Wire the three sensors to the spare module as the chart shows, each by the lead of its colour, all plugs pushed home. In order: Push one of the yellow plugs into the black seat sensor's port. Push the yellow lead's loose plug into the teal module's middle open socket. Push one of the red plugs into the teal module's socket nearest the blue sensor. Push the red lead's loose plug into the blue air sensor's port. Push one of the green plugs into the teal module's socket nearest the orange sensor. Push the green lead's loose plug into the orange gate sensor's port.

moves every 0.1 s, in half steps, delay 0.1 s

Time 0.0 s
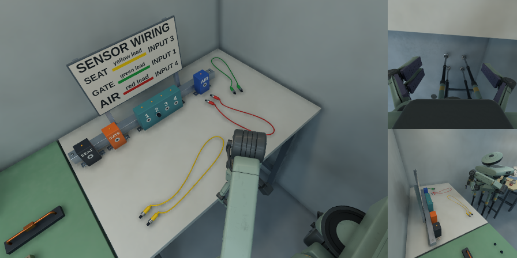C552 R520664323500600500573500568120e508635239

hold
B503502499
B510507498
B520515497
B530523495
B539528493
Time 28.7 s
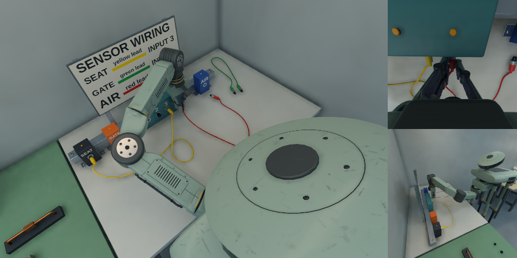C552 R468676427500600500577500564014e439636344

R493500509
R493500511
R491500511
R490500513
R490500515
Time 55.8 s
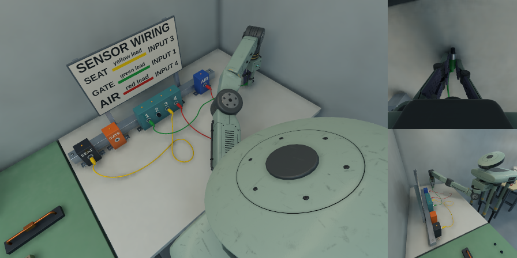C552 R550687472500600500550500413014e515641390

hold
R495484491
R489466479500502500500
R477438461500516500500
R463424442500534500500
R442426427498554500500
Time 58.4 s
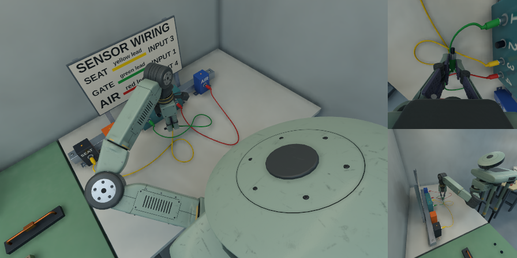C552 R460668391501600500473500596014e429636314

R399510434500596500500e498506407
R395510431498594500500e505504411
R393510431498588502500e510502418
R388514440498580502500e511500430
R388518460500568502500e503512461
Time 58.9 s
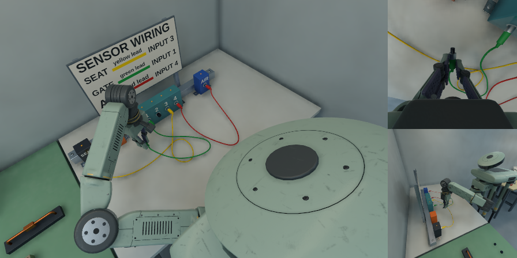C552 R433671374500600500552499585014e429638290

R403524494500548502500e492522499
R422526522500530502500
R452520532498514502500
R473512528
R490504517
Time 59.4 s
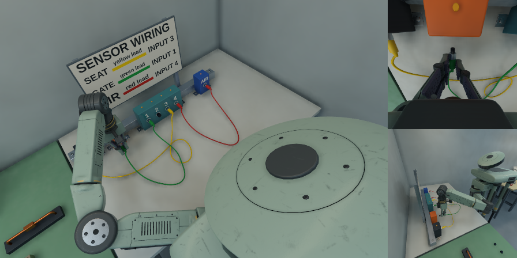C552 R412676375501600500576500565014e427642291

hold
hold
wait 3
R498500502
R497500504
R495500507
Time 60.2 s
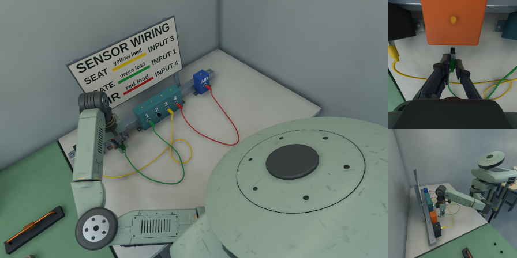C552 R411676376500600500576500565014e427642292

R493500509
R491500509
R493500509
R493500509
R493498509
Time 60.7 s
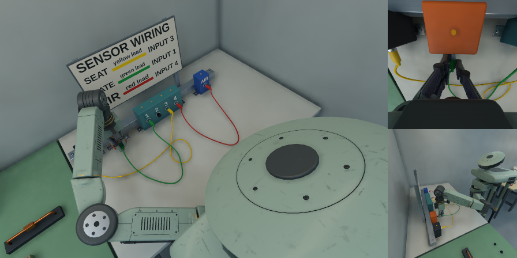C552 R410676378500600500576500565014e427642294

R493498509
R493500509
R491500511
R491500511
R490500513
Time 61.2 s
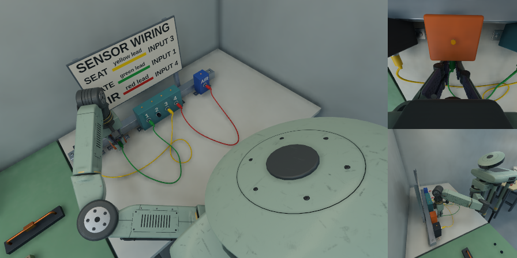C552 R408676380501600499576500565014e426642296

R488500516
R490500513
hold
R493500509
R497500506
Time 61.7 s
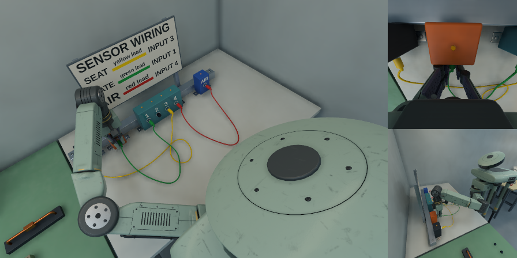C552 R407676381501600498576500565014e426642298

R500500502
R502500500
R504500498
hold
hold
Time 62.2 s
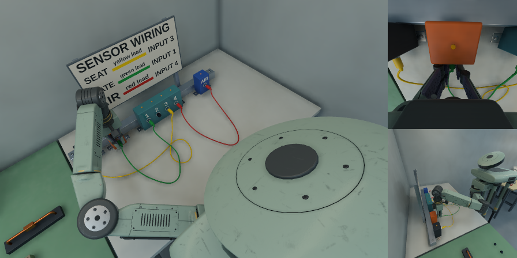C552 R407676381500600500576500565014e426642297

R500500500500500500500
hold
hold
hold
R502500500500500500515
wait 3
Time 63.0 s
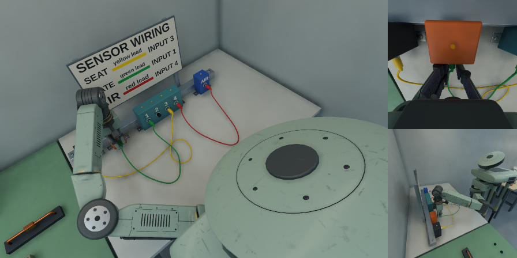C552 R408676381500600500576500565022e426642297

hold
hold
R500498500
R501482496
R507462489500500500540
R526440468500500500540
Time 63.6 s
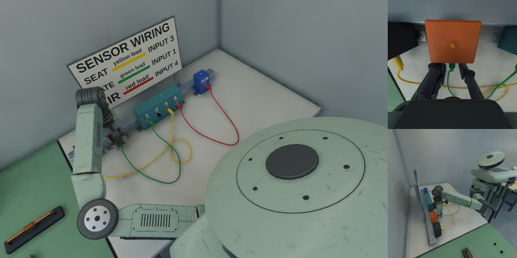C552 R408674380500600500576500565029e427640296

R547428444500500498540
R561436428500500500540
R563456424500500500540
R549476441500500498540
R531486462500500498540
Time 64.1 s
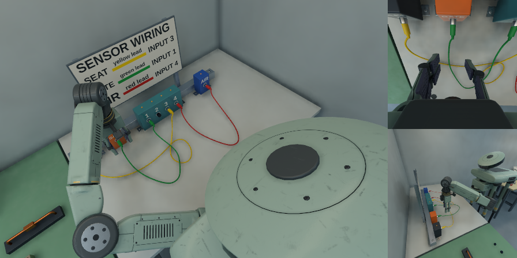C552 R419660367499600501576500565061e431635284

R516494480498500498540
R505500493498500498540
R502502500500500498533
hold
hold
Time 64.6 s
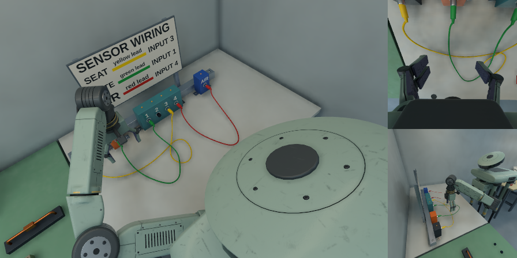C552 R424658361500600500576500565105e432635279

hold
hold
hold
hold
hold
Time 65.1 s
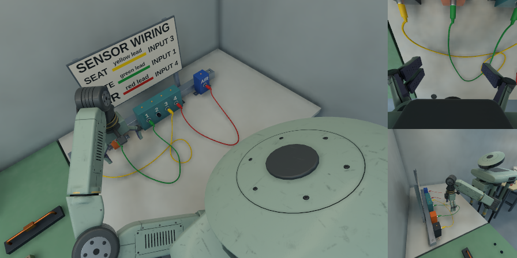C552 R424658361500600501576500565120e432635279

hold
hold
hold
hold
hold
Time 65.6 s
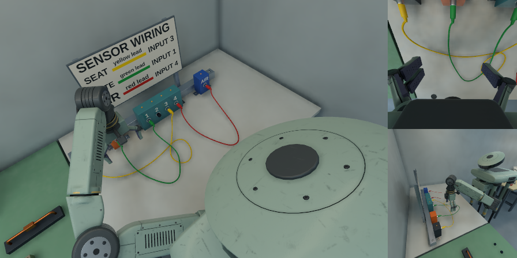C552 R424658361500600501576500565120e432635279

done
